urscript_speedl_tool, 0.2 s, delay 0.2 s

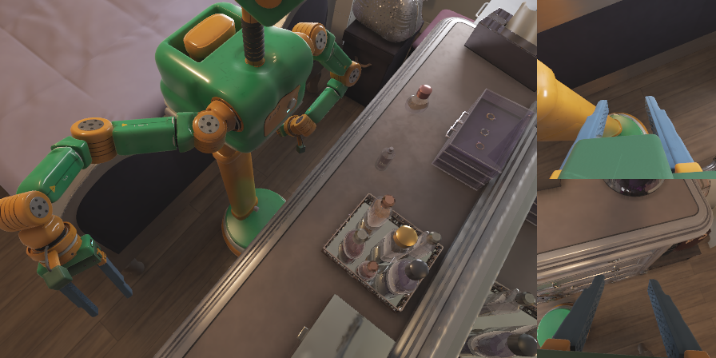R -302 629 68, 25 86 -44, -86 0 -50, 54. L 15 997 719, -39 76 52, 83 6 55, 46. Camera 1818, -1 89 45, 100 1 0

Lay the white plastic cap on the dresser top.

speedl(in_tool([0.000, 0.000, 0.000, 0.00, 0.00, 0.00]), a=5) # right
rq_move(83) # right
speedl(in_tool([-0.082, -0.168, 0.000, 0.31, -0.17, -0.58]), a=5) # left
rq_move(109) # left
